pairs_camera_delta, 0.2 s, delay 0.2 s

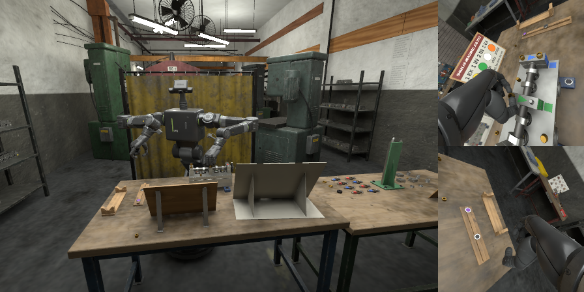R -475 73 1251, -7 94 33, -67 20 -71, 18, tips 17 24 107, 17 70 108, 6 43 74, -10 40 66, -22 39 60. L -53 129 1264, 0 97 26, 66 -20 72, 4, tips 19 -33 106, 19 -58 107, 6 -45 69, -10 -42 62, -21 -40 56. Base. Camera 590, -1 -97 -26

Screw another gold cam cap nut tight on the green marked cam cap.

R: position x=+0 y=+0 z=+0 grip=+1 thumb thumb_x=+0 thumb_y=+0 thumb_z=+0 index index_x=+0 index_y=+0 index_z=+0 middle middle_x=+0 middle_y=+0 middle_z=-1 ring ring_x=+0 ring_y=-1 ring_z=-1 little little_x=+0 little_y=-1 little_z=-1 | L: position x=+0 y=+0 z=+0 grip=-4 thumb thumb_x=-2 thumb_y=-9 thumb_z=-3 index index_x=+1 index_y=+8 index_z=-3 middle middle_x=+0 middle_y=+0 middle_z=+0 ring ring_x=+0 ring_y=+0 ring_z=+0 little little_x=+1 little_y=+0 little_z=-1 | base forward=+0 left=+0 turn_left=+0.0
